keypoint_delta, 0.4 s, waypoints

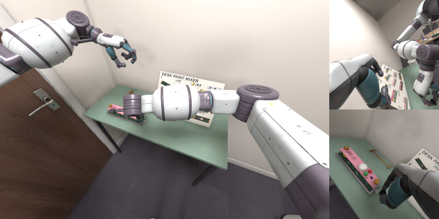R -142 539 425, 0 100 -1, 4 1 100, 4, tips 21 41 152, 24 76 155, 9 54 80. L -181 265 556, 42 91 -5, -90 42 13, 20, tips 24 -30 133, 25 -87 135, 9 -54 92. Base. Head 9 48. Camera 648, 0 74 67, 100 0 0

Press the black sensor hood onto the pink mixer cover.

R445510568500501505500501496t502511497i501489496m500501499 L500499499496502502504498500t500501500i501500500m500500500 B500500500 E500500
